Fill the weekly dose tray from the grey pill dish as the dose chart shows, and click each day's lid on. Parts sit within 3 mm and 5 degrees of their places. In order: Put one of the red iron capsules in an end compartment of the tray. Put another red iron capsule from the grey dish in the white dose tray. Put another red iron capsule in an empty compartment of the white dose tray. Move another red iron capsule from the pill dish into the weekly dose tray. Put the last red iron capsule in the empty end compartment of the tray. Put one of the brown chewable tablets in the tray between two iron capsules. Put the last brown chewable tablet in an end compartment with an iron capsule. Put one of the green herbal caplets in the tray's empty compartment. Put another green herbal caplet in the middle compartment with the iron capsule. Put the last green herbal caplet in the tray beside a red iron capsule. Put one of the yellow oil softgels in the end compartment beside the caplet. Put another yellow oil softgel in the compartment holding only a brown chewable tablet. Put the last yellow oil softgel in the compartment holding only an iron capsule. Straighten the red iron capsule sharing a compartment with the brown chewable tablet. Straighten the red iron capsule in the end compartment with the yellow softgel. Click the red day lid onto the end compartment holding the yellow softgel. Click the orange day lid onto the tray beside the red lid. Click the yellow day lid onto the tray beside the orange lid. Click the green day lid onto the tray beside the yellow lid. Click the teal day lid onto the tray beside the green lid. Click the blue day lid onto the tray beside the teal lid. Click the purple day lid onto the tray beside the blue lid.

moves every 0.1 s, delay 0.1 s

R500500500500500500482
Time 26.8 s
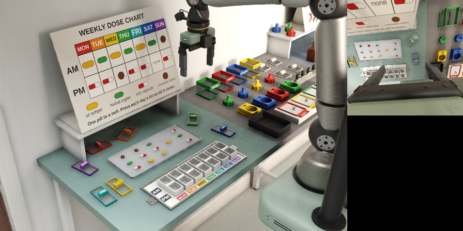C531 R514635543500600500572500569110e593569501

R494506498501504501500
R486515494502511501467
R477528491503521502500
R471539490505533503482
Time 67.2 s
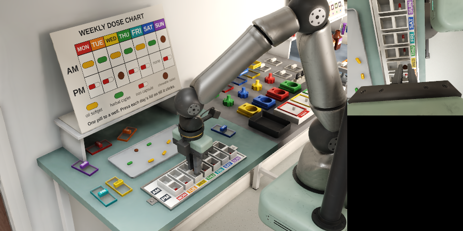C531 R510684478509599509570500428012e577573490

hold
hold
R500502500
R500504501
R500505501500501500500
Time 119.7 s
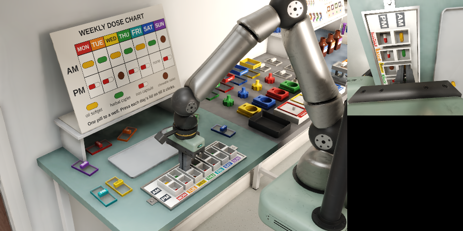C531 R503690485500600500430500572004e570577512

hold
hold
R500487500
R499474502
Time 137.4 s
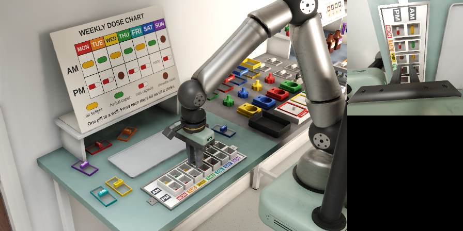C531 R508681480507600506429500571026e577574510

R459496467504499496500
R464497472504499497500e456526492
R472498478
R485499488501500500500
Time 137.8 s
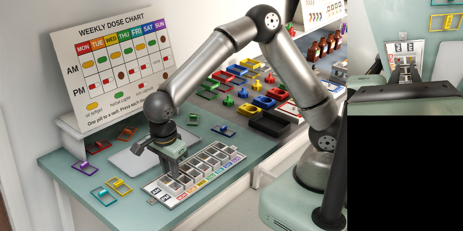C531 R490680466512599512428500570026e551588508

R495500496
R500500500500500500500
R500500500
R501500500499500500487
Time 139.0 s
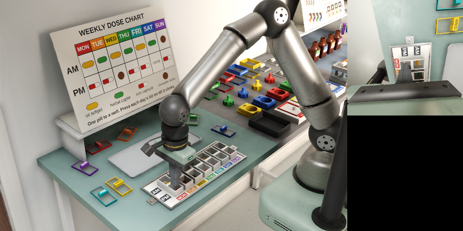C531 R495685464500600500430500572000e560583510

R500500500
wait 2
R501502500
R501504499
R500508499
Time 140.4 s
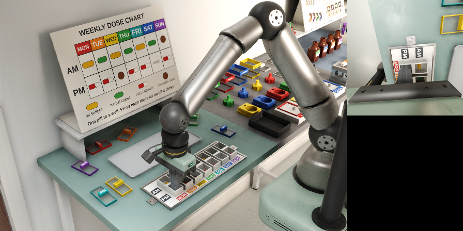C531 R496690463500600500430500572000e557584511

R498501502
hold
R498500501
R499501501
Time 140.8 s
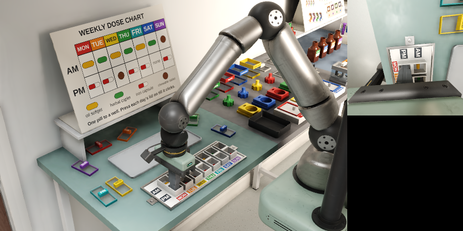C531 R495690464500600500430500572000e557585511

hold
hold
R500499500
R500498500
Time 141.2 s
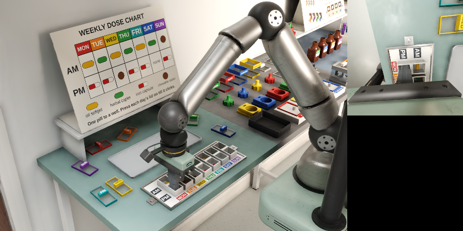C531 R495690464500600500430500572000e557585511

R500498500
hold
hold
hold
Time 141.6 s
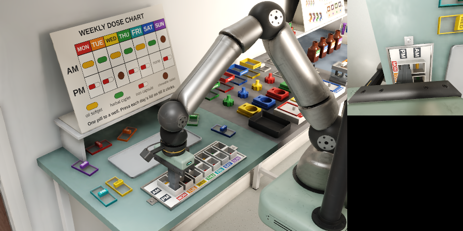C531 R495689464500600500430500572000e557584511

R500488500
R499477498
R491479490
R481489481
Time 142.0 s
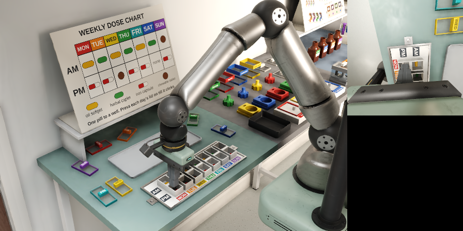C531 R495684464500600500431500572000e559583511

R477499476
R478505476
R486505484
R495502495
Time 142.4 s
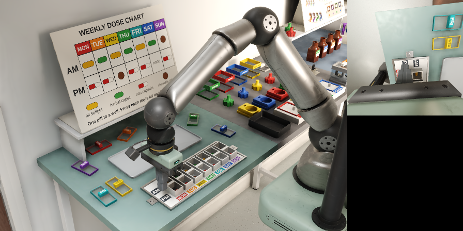C531 R485683454501600500430501572000e549589506

hold
hold
R510497508
R520495518e521487511
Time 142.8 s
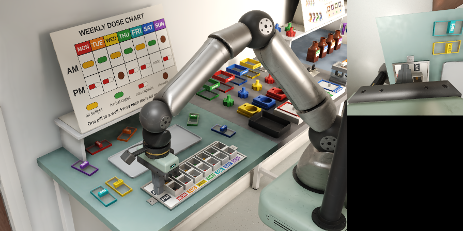C531 R485683454500600500430500572000e551588506

R525498524e525485513
R524504522e523487510
R516507514
R506508505
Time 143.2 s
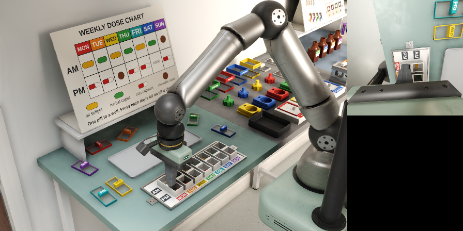C531 R494683462500600500430500572000e559583510

R500506501
R500502500
hold
hold
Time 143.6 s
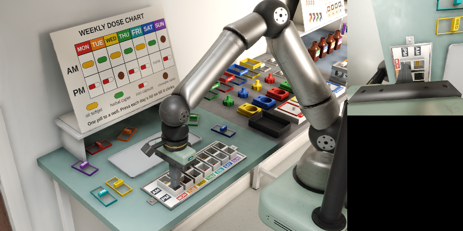C531 R496685464500600500430500572000e560583511

R500501500
R500504500
R500509500
R500512500
R500511500
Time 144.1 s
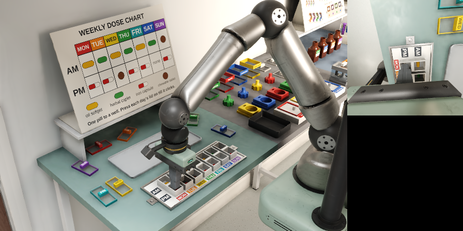C531 R496688464500600500430500572000e558584511

R500507500
hold
hold
R500501501
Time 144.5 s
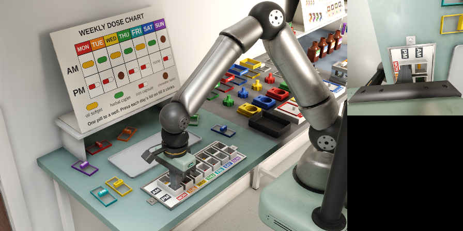C531 R496690464500600500430500572000e557584511

R501501502
hold
hold
R498501500
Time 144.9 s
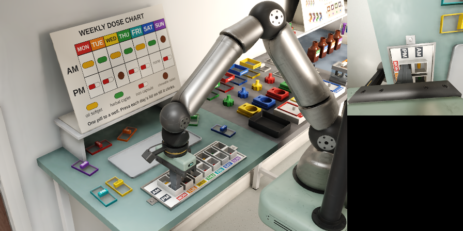C531 R496690464500600500430500572000e557584511

R496500499
hold
R499501500
R501501501
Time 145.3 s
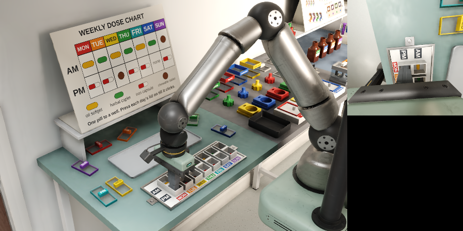C531 R495690464500600500430500572000e556585511

R501501502
R501501502
hold
R501500501
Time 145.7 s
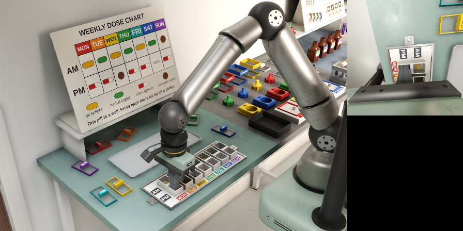C531 R495690464500600500430500572000e557585511

R501499500
R500498500
R499497500
hold
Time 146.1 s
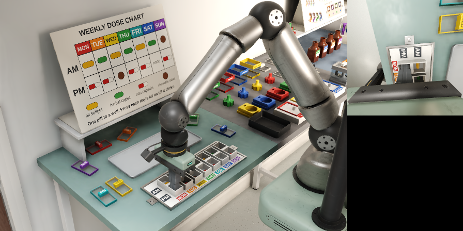C531 R495689465500600500430500572000e557584511

hold
hold
R500488500
R499478498
R491480490
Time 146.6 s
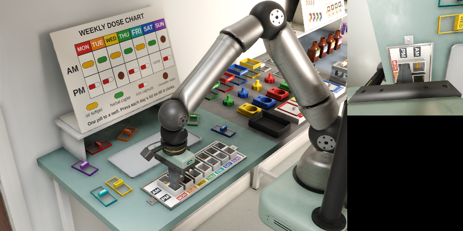C531 R495686464500600500431500572000e560583511

R481489481
R476499475
R477505475
R486506485
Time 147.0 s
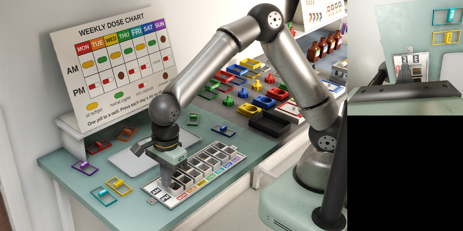C531 R488682457500600500430500572000e554586508

R495502495
hold
hold
R510497510500501500500
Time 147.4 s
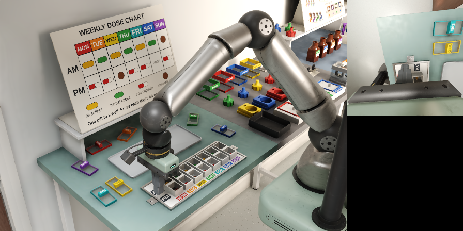C531 R484683453500600500430500572000e549589506

R520494519500502500500e522486511
R525498525500503501500e526484512
R524505524500503500500
R516508515
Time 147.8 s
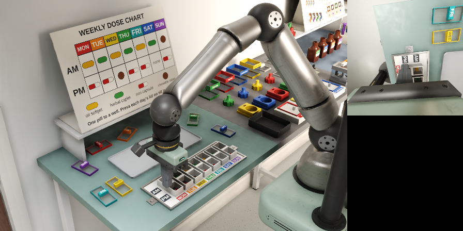C531 R493682462500600500433500574000e560583510

R506508505500501500500
R500505500
hold
hold
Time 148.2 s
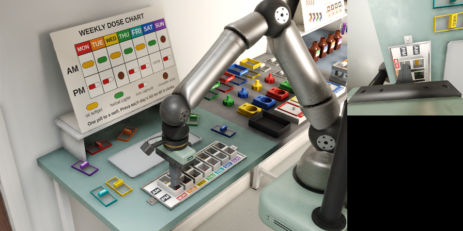C531 R496685464500600500434500575000e560582510

R500502500
R500504500
R500508500
R500512500
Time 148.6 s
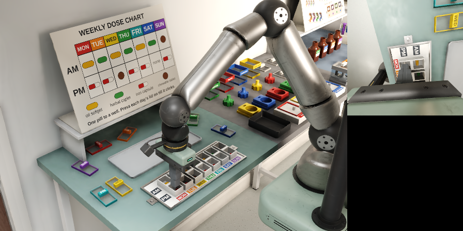C531 R495686464500600500434500575000e560583510

R500511500
R500507500
R500503500
hold
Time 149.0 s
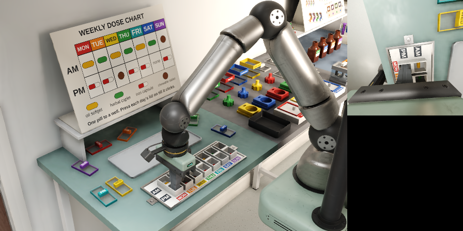C531 R496690464500600500434500575000e557584510

hold
R499501500500497500500
R499501499500495500500
R498501499500494500500
R498501499500494500500
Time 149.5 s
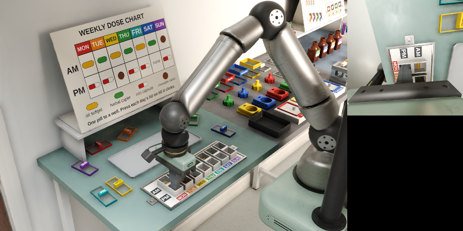C531 R495690464500600500431500573000e557584511

R499501500500496500500
hold
R500500500
R500499500
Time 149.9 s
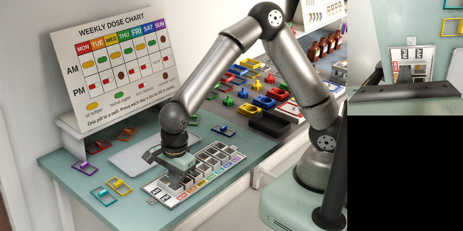C531 R495690464500600500427500568000e557585511

R500498500
R500498500
R500498500
hold
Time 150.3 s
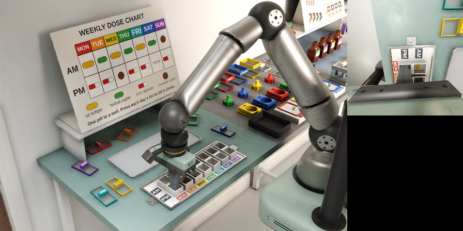C531 R495689464500600500427500568000e557584511

hold
hold
R500489500
R498479498
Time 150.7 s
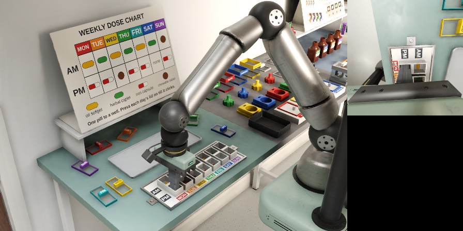C531 R495687464500600500427500568000e558584511

R490480490500501500500
R481489482500503500500
R477499477500503500500
R478505477500503500500
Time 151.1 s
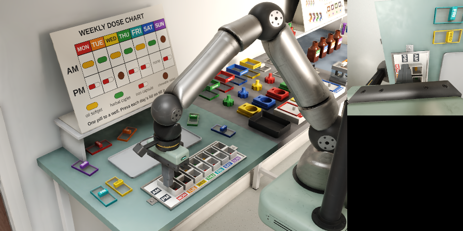C531 R488682457500600500429500571000e554586508

R485505486
hold
R500500500
hold
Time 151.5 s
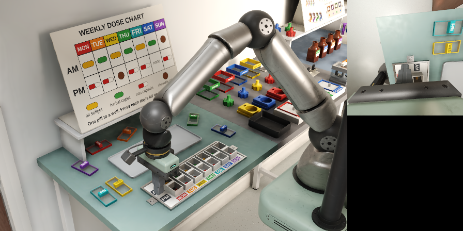C531 R484683454500600500430500572000e549589506

R499500501500499500510
R493499510503494498507
R485500522506488495509e484515507
R476500534511479492500
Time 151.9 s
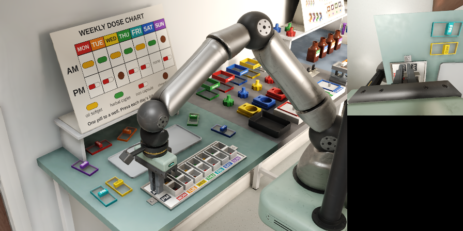C531 R481683458503600505424500565008e546592507

R470500542516470490503
R469500542519466491500
R470500541520466493504
R472499540522465496500
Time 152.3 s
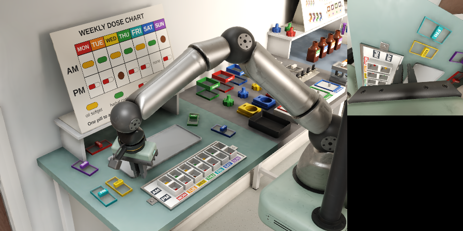C531 R468683476508594533403500523015e536601505

R472500539523465499504
R472499538522465502500
R471499539522464505504e507492505
R469499541521465508500e511489511
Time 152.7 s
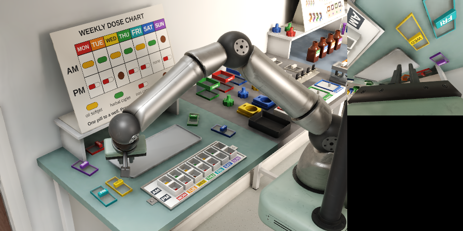C531 R456683493481578560405500470023e536601504

R467499542519466510503e513488514
R469499538515471510500
R474500531510479508500
R482503520505488504500
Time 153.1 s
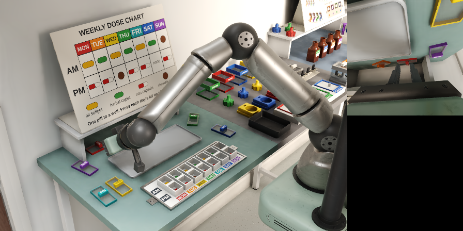C531 R443683510447559561425500434026e540598510

R490506511
R495505504
hold
hold
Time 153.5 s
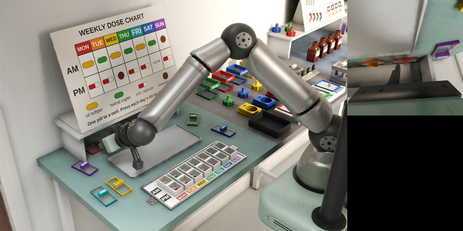C531 R440684513444558559427500431026e540599511

R493500508
R486502515
R485506515
R488509511
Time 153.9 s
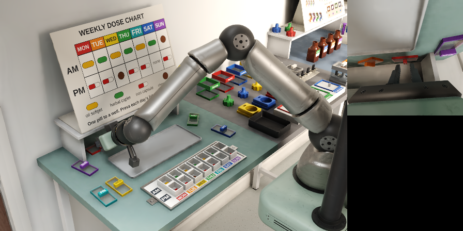C531 R436686517444558559427500431026e538602513

R492508509
R494507507
R496504504
hold
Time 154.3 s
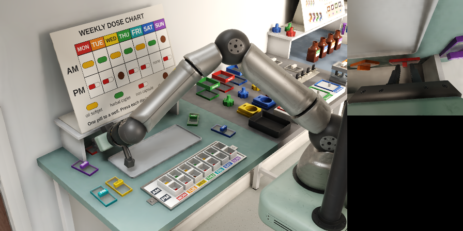C531 R433688520444558559427500431026e535604514

hold
R500500500500500500482
hold
hold
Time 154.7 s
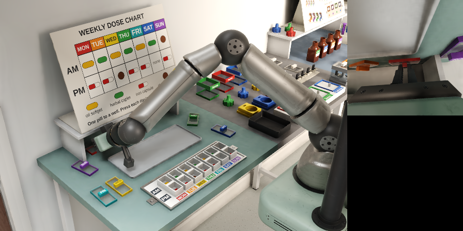C531 R432688521444558559427500431011e535605514

hold
R500500500500500500496
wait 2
R502493498
R506487494500501500500e506493499
R515487485500507500500e504493493
R524490477500514500500
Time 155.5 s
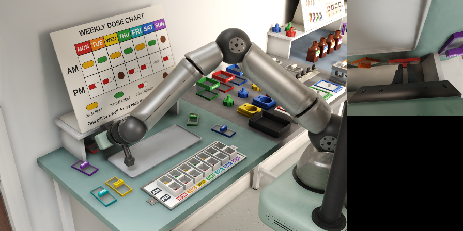C531 R435685519445558560426500433011e537602512

R533490469500521500500
R539489465500528500500
R542489463501534500500
R544490462501537499500e485516468
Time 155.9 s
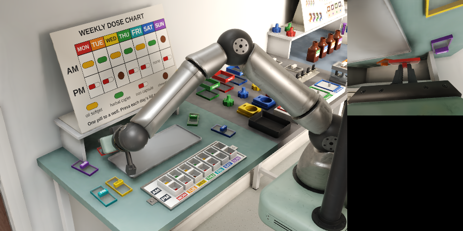C531 R447681507464558573410499456011e536601503

R544491462500539499500
R544491463500539499500e489515464
R545492462500539499500e497509457
R545492462500538500500e502505457
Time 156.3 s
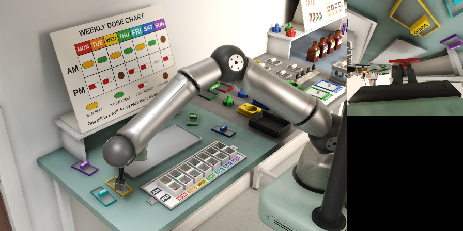C531 R468676489515558580402500518011e530608484

R544493462500535500500e505502463
R543496463500532500500e506499475
R537502469500526500500e503499487
R528508477500518499500
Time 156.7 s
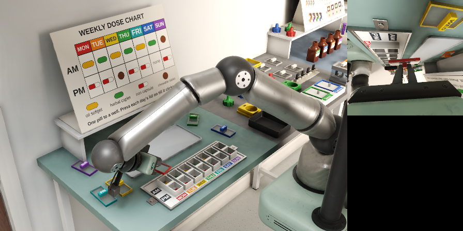C531 R487674473551558564422499563011e533608473

R515512487500510499500
R505512495
R501508499
hold
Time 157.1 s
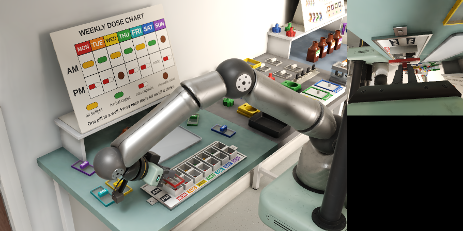C531 R493679468559557557431500572011e532609472

hold
hold
R500503501
R500506501
R500507501
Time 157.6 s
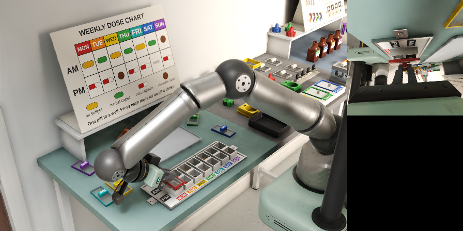C531 R493680468559557557431500572011e531610472

R500507500
R500506500
R499505500
R500503500
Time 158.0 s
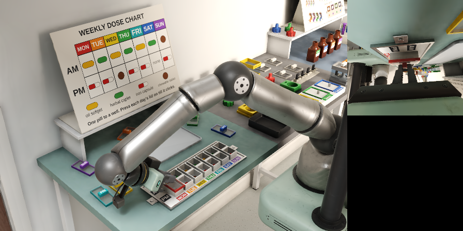C531 R493683468559557557431500572011e531611472

hold
R500500500
hold
R500500500500500500510
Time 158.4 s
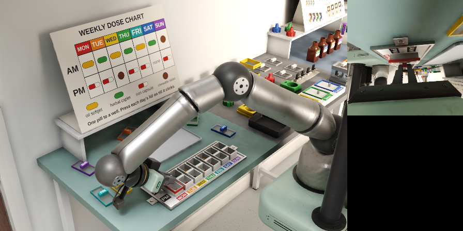C531 R493683468559557557431500572011e531611472

R500500500500500500506
R500501500
R500503500
R501505501
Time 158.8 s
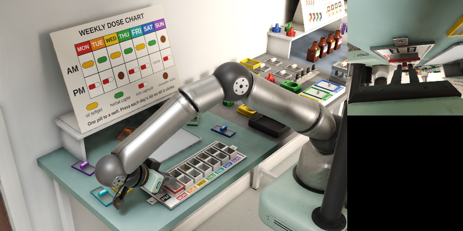C531 R493684468559557557431500572017e531611472

R501506501
R501508501
R501509501
R501510501
